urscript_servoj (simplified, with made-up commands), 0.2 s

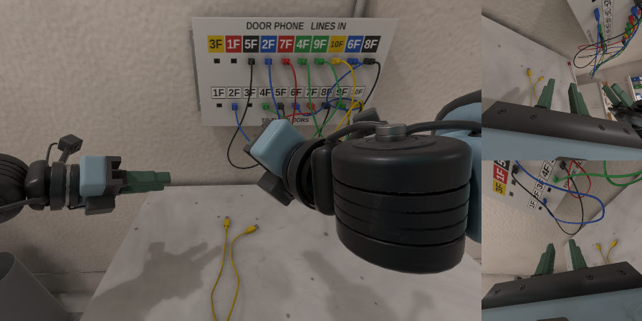R joints 152 31 -96 130 42 -72 -40, 527 -17 1046, 87 36 -35, 2 -72 -69, 28. L joints 108 69 -65 125 -94 33 56, 543 169 975, 57 -74 -36, -33 -61 72, 28. Torso joints 283. Base. Head 2 31. Camera 241 5 1207, 86 3 -51, 4 -100 0
right: servoj([2.6495, 0.5475, -1.6762, 2.2756, 0.7335, -1.2529, -0.6993])
right: rq_move(190)
left: servoj([1.8915, 1.1972, -1.1333, 2.1830, -1.6466, 0.5685, 0.9816])
left: rq_move(190)
set_torso([0.283])
set_base([0.000, 0.000, 0.0000])
set_head([0.0350, 0.5400])

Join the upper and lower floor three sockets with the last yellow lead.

right: servoj([2.6509, 0.5491, -1.6751, 2.2794, 0.7340, -1.2550, -0.6979])
left: servoj([1.8924, 1.1981, -1.1328, 2.1866, -1.6503, 0.5689, 0.9864])
set_base([0.009, 0.024, 0.0014])
